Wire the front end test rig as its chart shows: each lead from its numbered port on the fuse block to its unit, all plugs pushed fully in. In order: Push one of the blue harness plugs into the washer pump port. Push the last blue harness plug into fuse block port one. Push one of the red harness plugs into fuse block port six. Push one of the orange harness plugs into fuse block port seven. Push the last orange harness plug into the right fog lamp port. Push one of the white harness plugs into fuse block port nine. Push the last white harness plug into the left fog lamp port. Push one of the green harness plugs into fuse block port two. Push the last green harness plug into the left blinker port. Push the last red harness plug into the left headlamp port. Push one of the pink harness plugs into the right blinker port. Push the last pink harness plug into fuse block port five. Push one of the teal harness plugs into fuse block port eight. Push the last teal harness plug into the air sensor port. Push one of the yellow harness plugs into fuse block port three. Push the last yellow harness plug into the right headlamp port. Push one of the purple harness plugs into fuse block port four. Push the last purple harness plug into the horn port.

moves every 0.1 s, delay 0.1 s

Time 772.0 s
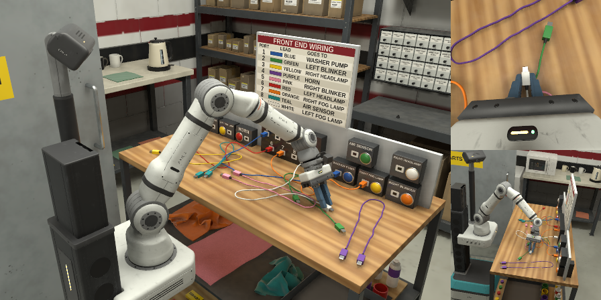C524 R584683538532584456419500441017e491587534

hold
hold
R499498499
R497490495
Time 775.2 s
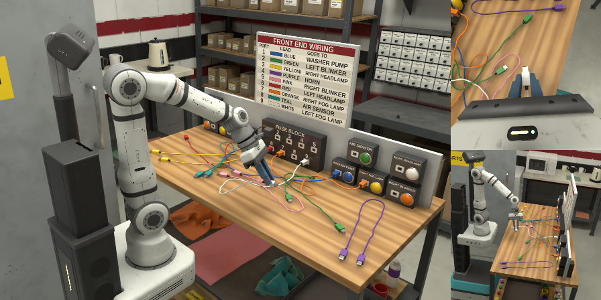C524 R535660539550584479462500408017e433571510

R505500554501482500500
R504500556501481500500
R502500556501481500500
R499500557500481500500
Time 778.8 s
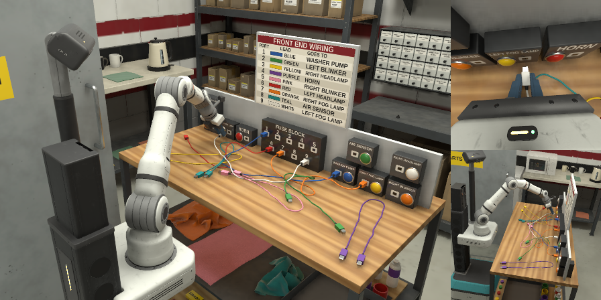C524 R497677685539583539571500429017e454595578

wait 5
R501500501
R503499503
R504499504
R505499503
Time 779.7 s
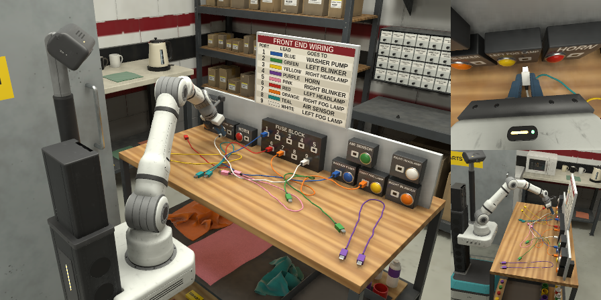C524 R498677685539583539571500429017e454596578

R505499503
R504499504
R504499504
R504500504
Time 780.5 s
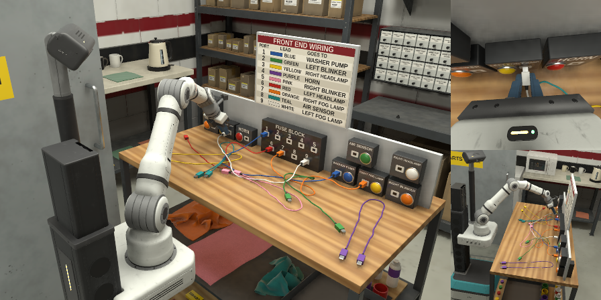C524 R501676688539584539571500429017e456598581

R506500505
R506500506
R507500507
R508500508
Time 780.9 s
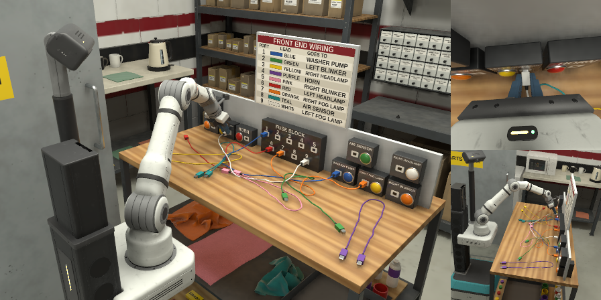C524 R502676689538584538571500429017e457600582

R508500507
R509500509
R501501501501500499500
hold
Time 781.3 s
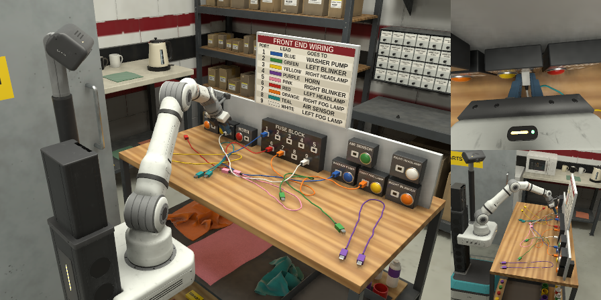C524 R503676690538585537571499429017e457601583

hold
hold
hold
hold
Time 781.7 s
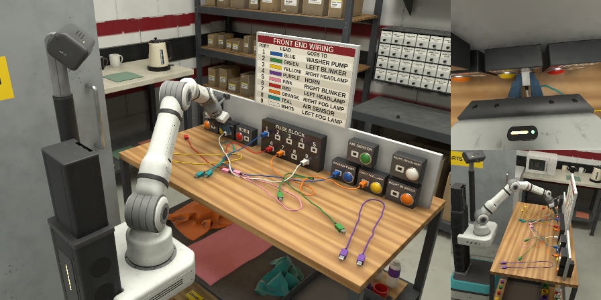C524 R503676690539584538571500429017e457600583

R500500501501500500500
R500500500
hold
hold
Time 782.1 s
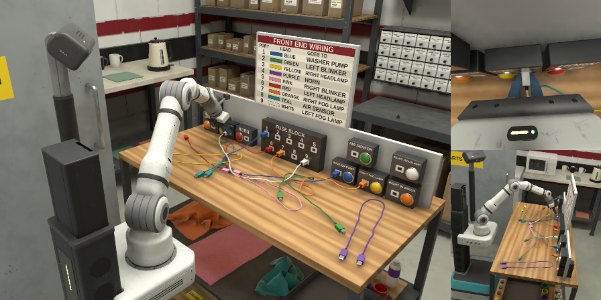C524 R503676690539584539571500429017e457600582

hold
R500500500500500499512
hold
hold
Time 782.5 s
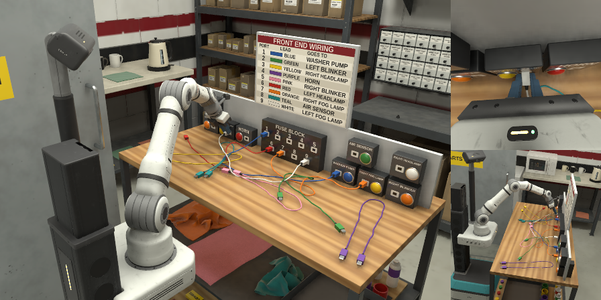C524 R503676690539584539571500429017e457600582

hold
hold
R497494497
R494484493
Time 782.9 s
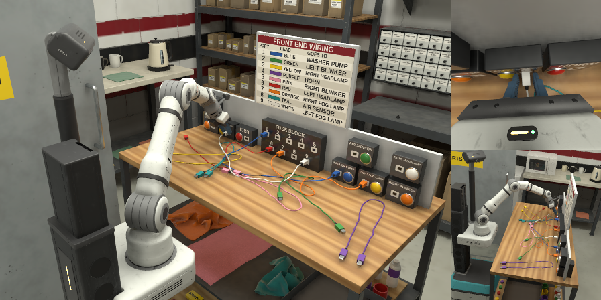C524 R503677690539583539571500429029e457600582

R492473484500503500500
R492467474500507501500
R497470467500512501500
R505480463500516500500
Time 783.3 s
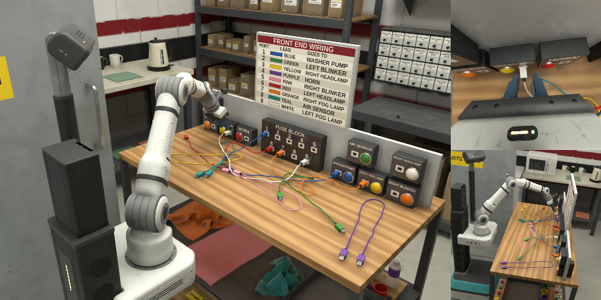C524 R500667684541583537567500426029e454593575

R512492464500518500500
R515498466500519500500
R516500467499520500500
R515500467499519500500
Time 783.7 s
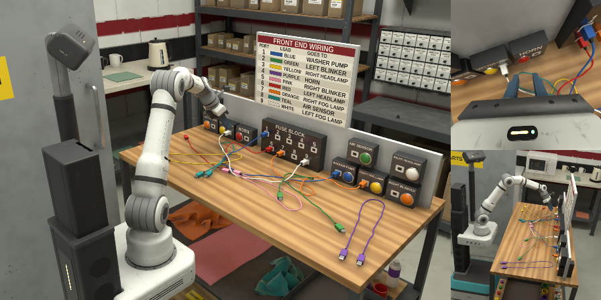C524 R504662669548583527547501412029e453587567

R515500467500519500500
R515500466500519500500
R515500466499519500500
R515501467499519500500
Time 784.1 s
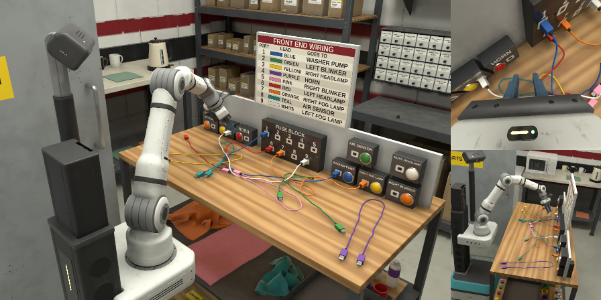C524 R511662655554583512520501402029e454585563

R514500467500519500500
R514500467500519500500
R514500466500519500500
R514501467499519500500
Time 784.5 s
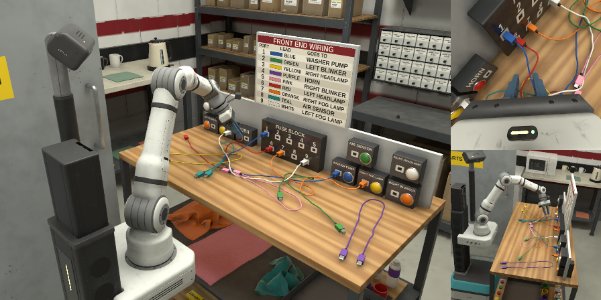C524 R517662641555584497493501400029e455583560

R514500467499519500500
R514499467500518500500
R513499466500518500500
R513500466500519500500
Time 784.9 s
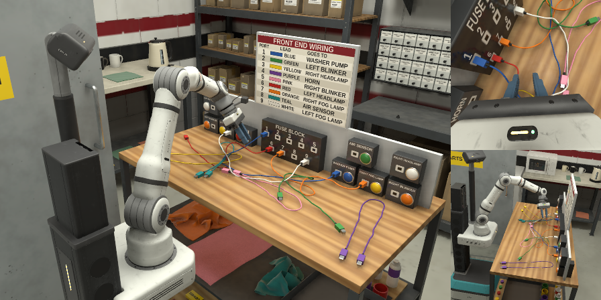C524 R523662627552584482466501406029e458583557

R513501468500519501500
R513500468500519501500
R513500467500519500500
R512500467499519500500
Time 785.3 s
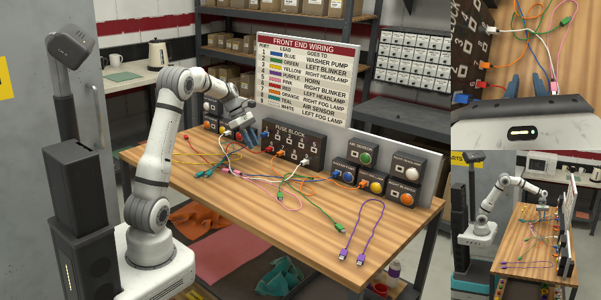C524 R529662613544584469441501419029e461582555

R512500467499519500500
R513500468500519500500
R513500468500519500500
R512500468500518500500
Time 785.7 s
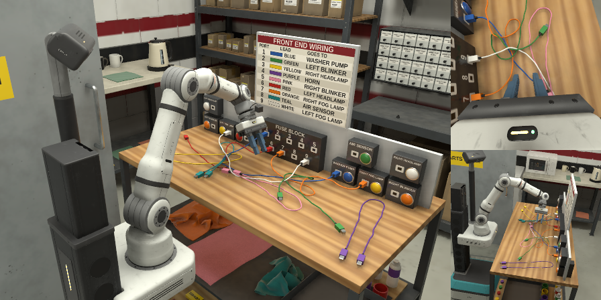C524 R534662599534584458421501439029e465582552

R512500468500518500500
R512500468500519500519
R512500468499519500500
R512500469499519500500
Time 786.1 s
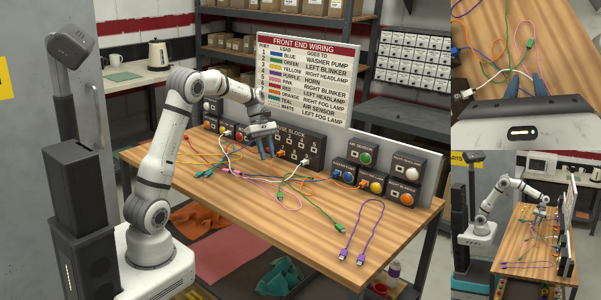C524 R540662585521584450407501462029e470582549

R511502468500519500500
R512507467500518500500
R510515469500516500500
R508523473500513500500
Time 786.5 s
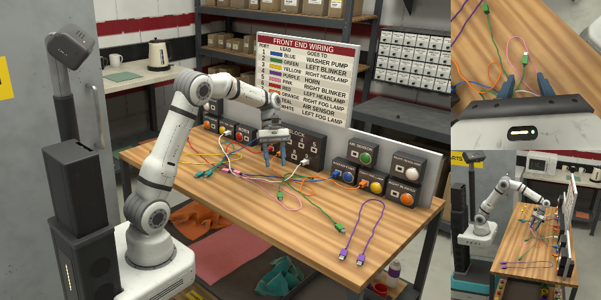C524 R545664571506584446401500489048e476583546

R505525480500508500500
R502521488
R500513495
hold
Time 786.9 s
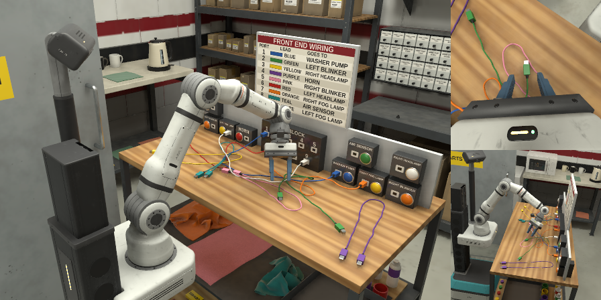C524 R547673563499584446400500502048e481585545

R500501500
hold
R500500500500500500478
R500503497
R499509493500501500500
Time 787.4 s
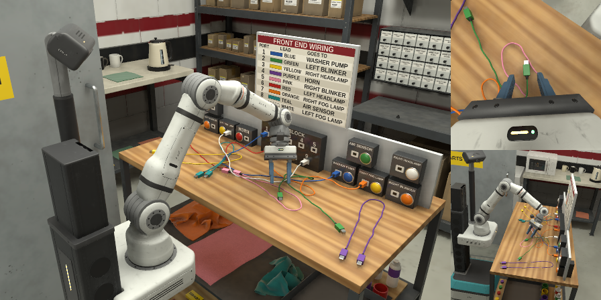C524 R547675562499584446400500502046e481585545

R499514489
R500516488
R500515489
R500512492
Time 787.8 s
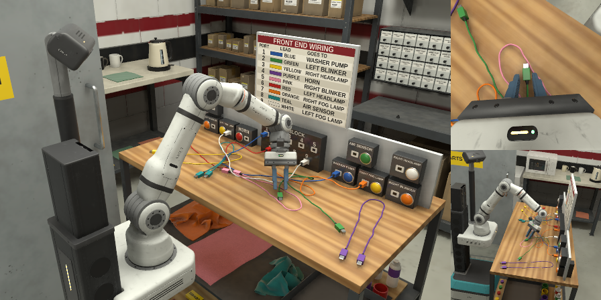C524 R547680558499584446400500503026e482585544

R499507495
hold
hold
R500499500500500500474
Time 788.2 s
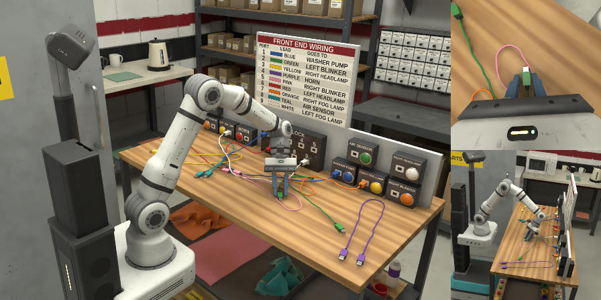C524 R547683556499584446400500503026e483586544

hold
R500500500
hold
hold
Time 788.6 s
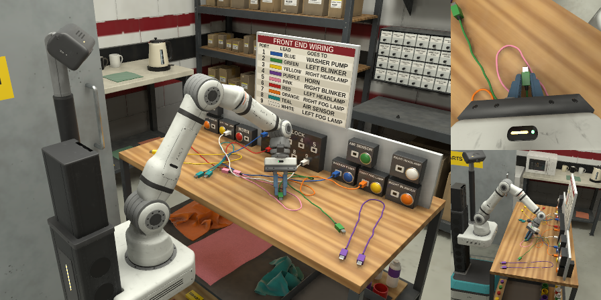C524 R547683556499584446400500503017e483586544

hold
hold
R500489502
R500475504
R500460508500498500500
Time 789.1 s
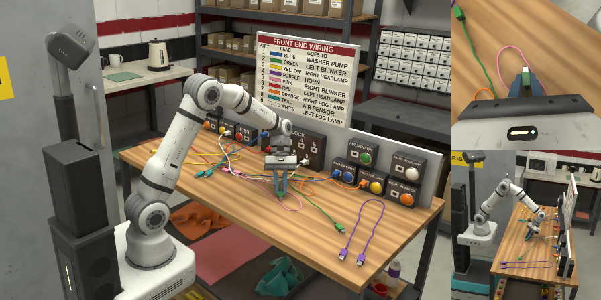C524 R547680557499584446400500503017e482585543

R500453511500495500500
R500455516500490500500
R500463518499485500500
R500478519499481500500
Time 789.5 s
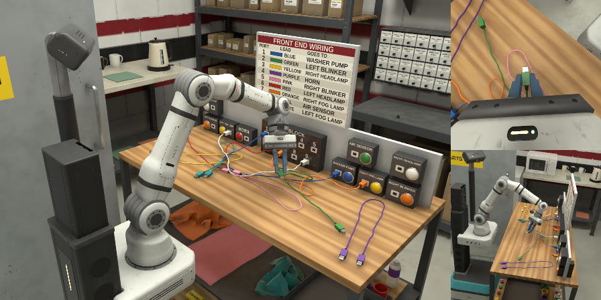C524 R547662562505584446400500492017e476582541

R499491518500480500500
R499497517500481500500
R500499518500481500500
R500499518500480499500
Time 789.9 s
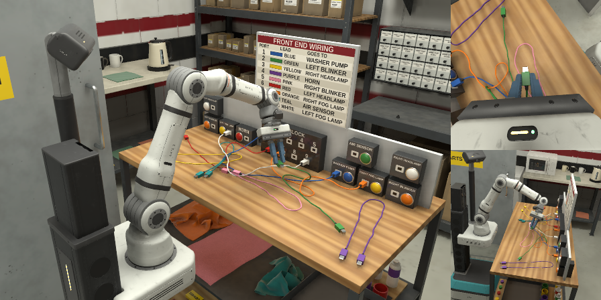C524 R547658570519584449407500464017e471580541

R499498518500480499500
R499498518501481500500
R499498519501481500500
R499499518500480500500
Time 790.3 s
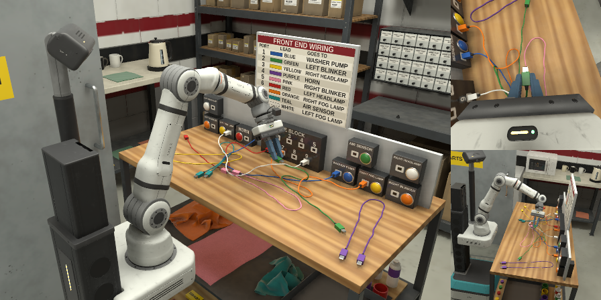C524 R547657578534584457421501439017e466578541

R499499519500480500500
R499498519500481500500
R498498519500481500500
R498498519500480500500
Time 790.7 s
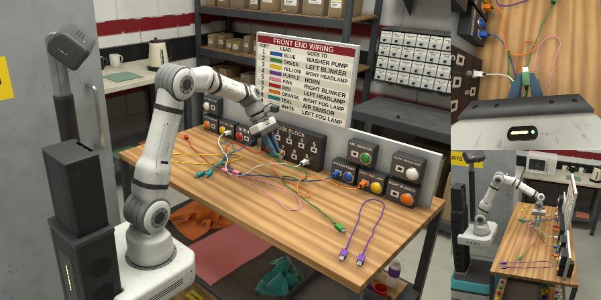C524 R546657586544584468441500419017e462577540

R499498519501480500500
R498498519501480500500
R497498519500481499500
R498499519500481499500
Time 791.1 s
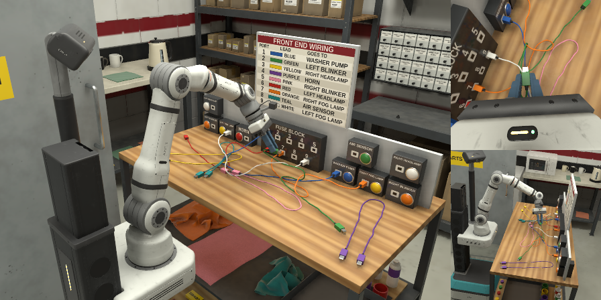C524 R545656594552584482467500406017e459576538

R498499520500480500500
R497498520500480500500
R497498520500481500500
R497498519501481500500
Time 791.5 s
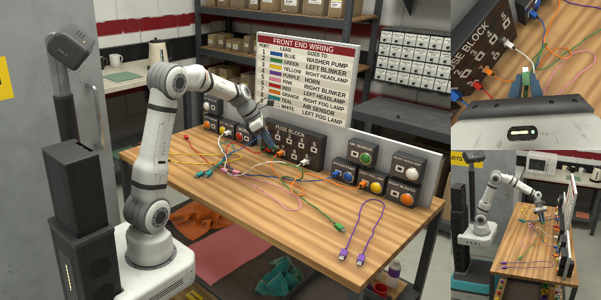C524 R544656602556583497495500400017e457575536

R497498519501480500500
R496498519500480500500
R496498520500480500500
R496498520500481500500
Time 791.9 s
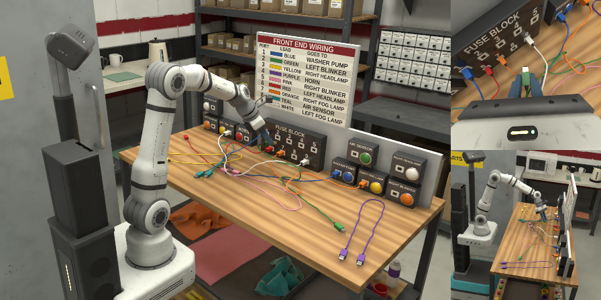C524 R542655610554583513524500403017e456574535

R496498519501481500500
R496499520501480500500
R497500520500481500500
R501503522500482500500
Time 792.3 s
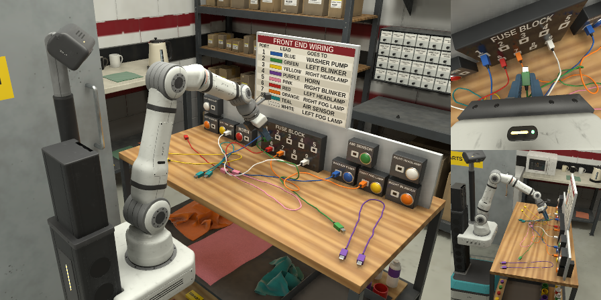C524 R541655619548583528551500414017e457574535

R505507525500483500500
R511513527500486500500
R515517526500490500500
R515516521501495500500
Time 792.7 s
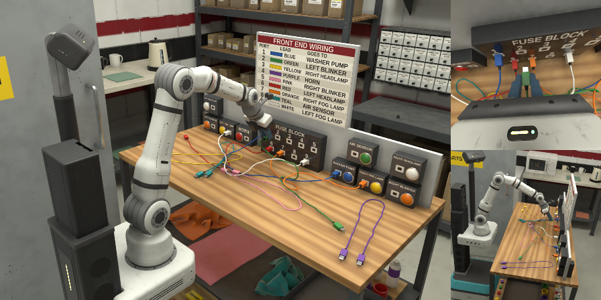C524 R544659629540583538568500427017e462577541

R512512514501498500500
R506505506
R502501502
hold
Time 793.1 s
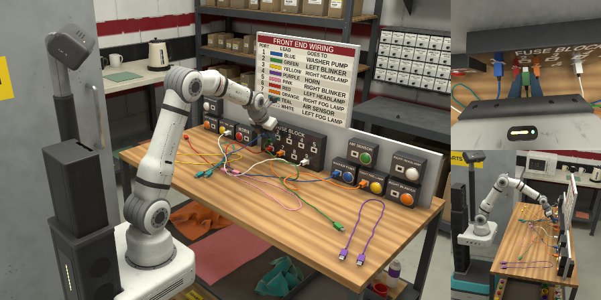C524 R548663635539583540571500429017e468581547

hold
R500500500
R501499501
R503498503500500499500
R504498504501500499500
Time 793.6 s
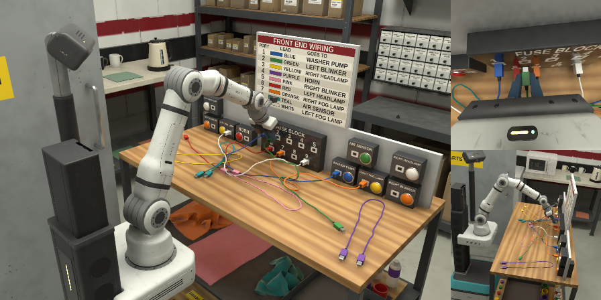C524 R548662635539583540571500429017e468581547

R504499504
R505499504
R505499504
R504499504
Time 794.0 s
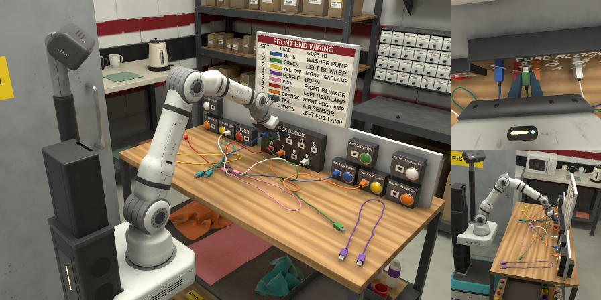C524 R550662637540582540571500429017e469582548

R504499504
R505499505
R506499505
R506499505
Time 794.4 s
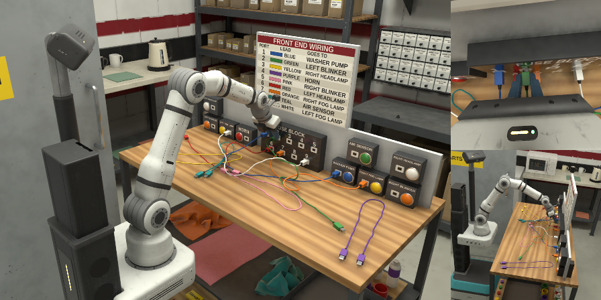C524 R551662638539583540571500429017e470583550

R507499507
R508499508
R508499508
R501500501501500500500
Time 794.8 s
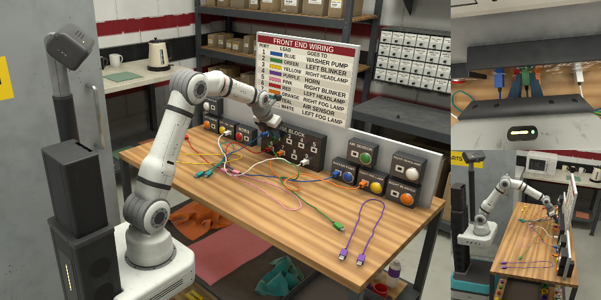C524 R552662639539583539571500429017e472584551

R501500501501500499500
hold
hold
hold
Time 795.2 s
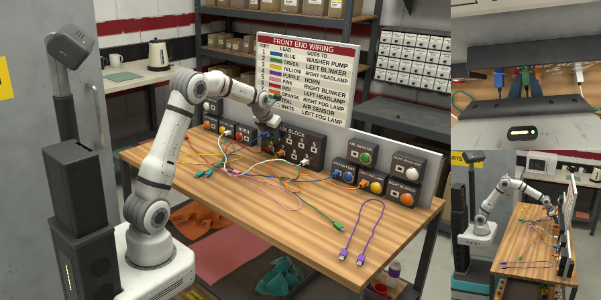C524 R552662639539583539571500429017e471583551

hold
R500499500501500499500
hold
R500499500501500499500
hold
